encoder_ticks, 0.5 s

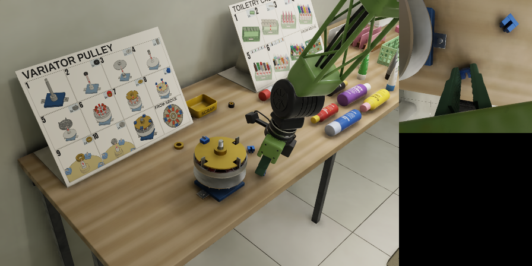R joints 8 42 112 23 14 138, 856 -86 809, 25 6 -97, 22 -98 0, 18. Torso joints 567. Base. Camera 486 640 1495, 50 -64 -58, -79 -62 0
2136,2522,3318,2304,2204,3620,18,567,0,0,2048

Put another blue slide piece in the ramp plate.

2143,2478,3259,2315,2353,3357,9,567,0,0,2048
